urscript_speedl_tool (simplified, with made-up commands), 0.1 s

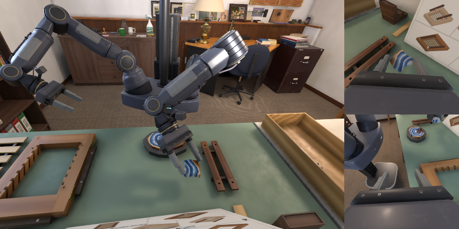R -405 389 593, 83 55 2, 3 -1 -100, 72. L 77 436 332, 54 58 -61, -74 0 -67, 68. Base. Camera 1308, 2 59 81, 100 -4 0

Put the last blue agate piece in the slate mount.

right: speedl(in_tool([0.000, 0.000, 0.000, 0.00, 0.00, 0.00]), a=5)
right: rq_move(87)
left: speedl(in_tool([-0.039, -0.009, -0.064, -0.58, 0.00, 0.42]), a=5)
left: rq_move(121)
set_base([0.000, 0.000, 0.00])
